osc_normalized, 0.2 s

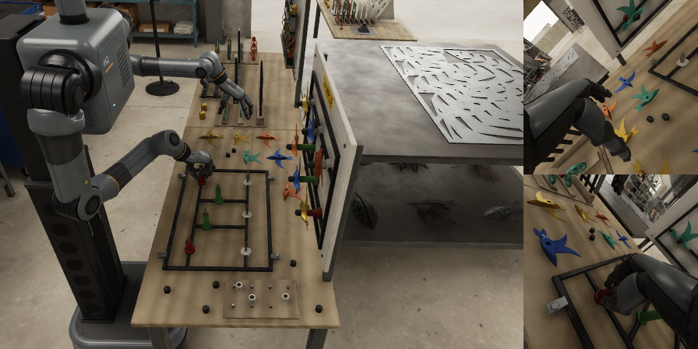R 305 138 42, 4 4 -100, 87 49 6, 17, tips 17 29 124, 25 63 125, 6 62 124, -14 43 57. L 414 402 152, -1 0 -100, -99 16 1, 96, tips 17 13 122, 29 -106 123, 6 -107 125, -18 -107 121. Base. Camera 485 -966 913, 3 79 -62, 100 -1 4

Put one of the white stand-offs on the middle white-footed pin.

[0.000, 0.000, 0.000, 0.000, 0.000, 0.000, 0.46, 0.000, -0.010, 0.000, 0.003, 0.011, 0.000, 0.000, 0.014, 0.000, -0.001, -0.005, 0.031, 0.000, 0.000, 0.000, 0.000, 0.000, 0.000, -1.00, 0.000, 0.000, 0.000, 0.000, 0.000, 0.000, 0.000, 0.000, 0.000, 0.000, 0.000, 0.000, 0.000, 0.000, 0.000]
